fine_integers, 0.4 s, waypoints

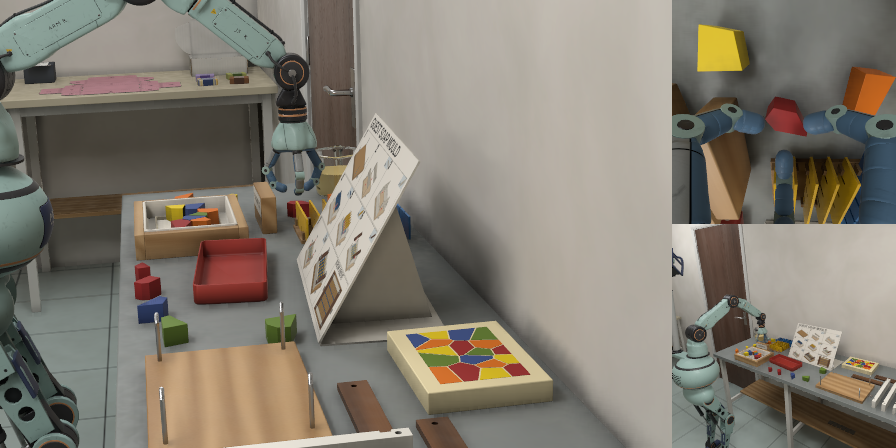R 598 -101 51, 0 -4 -100, 84 -54 2, 40, tips 0 -28 133, 24 14 133, -24 14 133. Base. Camera 185 -2310 586, 21 94 -26, 97 -23 -3
59760,-10055,5057,27304,14853,-355,4026,0,-2827,13282,2420,1427,13279,-2411,1428,13303,0,0,0

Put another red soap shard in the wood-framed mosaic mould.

59704,-10078,4438,29475,9719,-362,4043,0,-2844,13314,2341,1408,13227,-2420,1440,13296,1,-8,0
